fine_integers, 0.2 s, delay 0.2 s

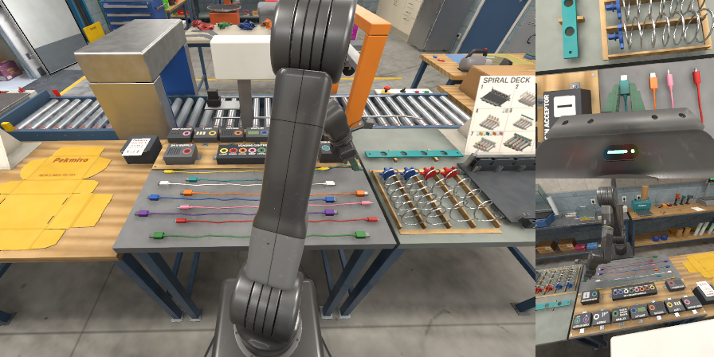R 503 -299 929, 1 -55 -84, -100 -1 0, 17. Base. Head 0 45. Camera -87 -1 1452, 71 0 -71, 0 -100 0
50333,-29892,92884,19033,-18875,5656,1683,0,0,0,15,7837

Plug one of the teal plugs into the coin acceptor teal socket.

50718,-28723,96594,20817,-20586,2901,27,-4,2,0,12,7837
